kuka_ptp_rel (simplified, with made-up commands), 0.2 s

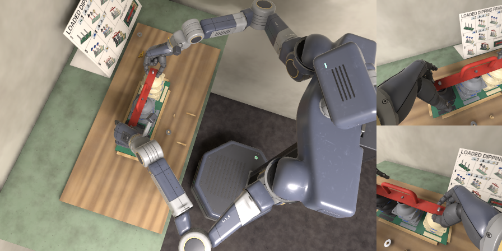R joints 48 71 -83 89 67 -50 49, 590 -114 200, -2 51 -86, 100 1 -1, 15, tips 16 26 125, 15 66 126, 6 45 63, -10 43 56, -22 42 51. L joints 50 76 -88 91 68 -47 54, 586 123 201, 0 -49 -87, -100 -1 1, 72, tips 15 12 123, 15 -106 124, 6 -44 74, -10 -41 65, -21 -39 58. Torso joints 674. Base. Camera 378 457 1343, 1 -34 -94, -95 -30 10

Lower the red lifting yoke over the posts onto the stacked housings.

R: PTP_REL {A1 -0.03, A2 -0.01, A3 0.01, A4 -0.07, A5 0.04, A6 0.01, A7 -0.06}
R: GRIP(56.3)
R: SET_thumb({thumb_x -2.1, thumb_y -35.2, thumb_z 0.8})
R: SET_index({index_x -1.5, index_y 34.1, index_z -1.6})
R: SET_middle({middle_x 0.0, middle_y -1.0, middle_z 5.6})
R: SET_ring({ring_x 0.1, ring_y -2.8, ring_z 5.3})
R: SET_little({little_x 0.1, little_y -1.0, little_z 3.4})
L: PTP_REL {A1 -0.05, A2 0.00, A3 0.00, A4 -0.07, A5 0.02, A6 0.00, A7 -0.02}
L: GRIP(71.5)
L: SET_ring({ring_x 0.0, ring_y 1.0, ring_z 0.5})
L: SET_little({little_x 0.3, little_y 0.1, little_z 0.9})
